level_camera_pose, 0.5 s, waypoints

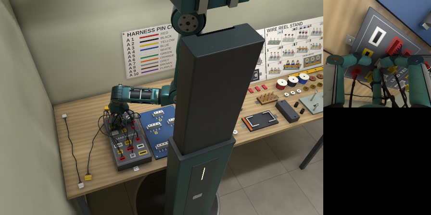R -180 1097 871, 5 99 -13, 36 -14 -92, 21, tips 0 -23 136, 14 8 134, -15 9 134. Base. Camera 1924, 1 75 67, 100 -2 0
R455774468505599487536486408021t500500500i500500500m500500500 B500500500

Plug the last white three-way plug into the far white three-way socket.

R455776468505599487537486408037i510506506m488507506
